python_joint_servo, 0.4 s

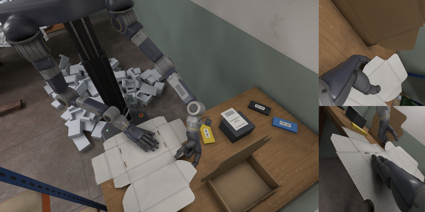R joints -3 8 -36 77 -8 -30 15, 485 65 796, 26 15 -95, 82 48 30, 32, tips 56 104 74, 26 145 95, 4 156 98, -18 146 96, -40 122 86. L joints 26 51 -43 37 83 -47 55, 718 166 927, 29 -94 -20, -63 -34 70, 72, tips 15 -8 125, 24 -100 125, 6 -90 125, -10 -40 66, -22 -39 59. Torso joints 651. Base. Camera 913 18 1643, -57 22 -79, 45 89 -8
right.servo_j([-0.055, 0.146, -0.622, 1.346, -0.135, -0.531, 0.266])
right.gripper.move(0.032)
right.move_thumb(0.056, 0.104, 0.074)
right.move_index(0.026, 0.145, 0.095)
right.move_middle(0.004, 0.156, 0.098)
right.move_ring(-0.018, 0.146, 0.096)
right.move_little(-0.040, 0.122, 0.086)
left.servo_j([0.455, 0.893, -0.754, 0.637, 1.440, -0.818, 0.955])
left.gripper.move(0.072)
left.move_thumb(0.015, -0.008, 0.125)
left.move_index(0.024, -0.100, 0.125)
left.move_middle(0.006, -0.090, 0.125)
left.move_ring(-0.010, -0.040, 0.066)
left.move_little(-0.022, -0.039, 0.059)
torso.move(0.651)
base.move(0.000, 0.000, 0.000)

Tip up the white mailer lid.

right.servo_j([-0.061, 0.170, -0.627, 1.323, -0.101, -0.585, 0.259])
right.gripper.move(0.015)
right.move_index(0.026, 0.139, 0.101)
right.move_middle(0.004, 0.145, 0.109)
right.move_ring(-0.018, 0.140, 0.102)
right.move_little(-0.040, 0.123, 0.085)
left.servo_j([0.708, 0.688, -0.859, 1.131, 1.301, -0.775, 1.031])
left.gripper.move(0.040)
left.move_thumb(0.015, -0.010, 0.125)
left.move_index(0.024, -0.084, 0.126)
left.move_middle(0.006, -0.084, 0.126)
left.move_little(-0.021, -0.040, 0.060)
